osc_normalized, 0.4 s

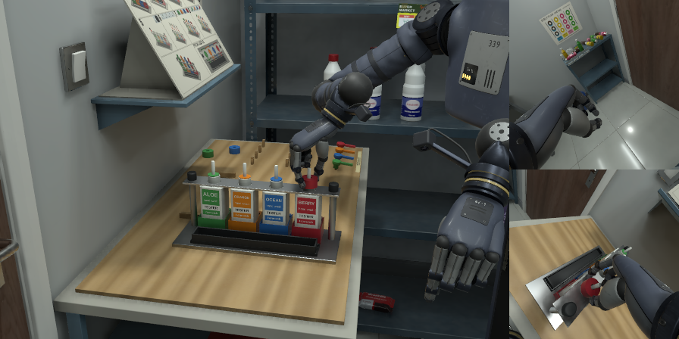R 458 -108 160, 0 -1 -100, 99 -13 0, 13, tips 1 25 125, 30 63 126, 7 45 69, -10 42 61, -22 41 55. L 499 410 202, 24 -5 -97, -69 -71 -14, 0, tips 15 -37 124, 17 -57 126, 6 -44 74, -10 -40 66, -21 -39 60. Base. Camera 914 931 610, -29 -89 -35, -95 31 -1

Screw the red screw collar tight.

[0.000, 0.000, 0.000, 0.000, 0.000, 0.000, 0.90, 0.045, 0.001, -0.015, -0.040, 0.014, -0.004, 0.000, 0.000, 0.000, 0.000, 0.000, 0.008, 0.004, 0.000, 0.006, 0.000, 0.000, 0.000, 0.000, 0.000, 0.000, 1.00, 0.000, 0.000, 0.000, 0.000, 0.000, 0.000, 0.000, 0.000, 0.000, 0.000, 0.000, 0.000, 0.000, 0.000, 0.000, 0.000, 0.000, 0.000]
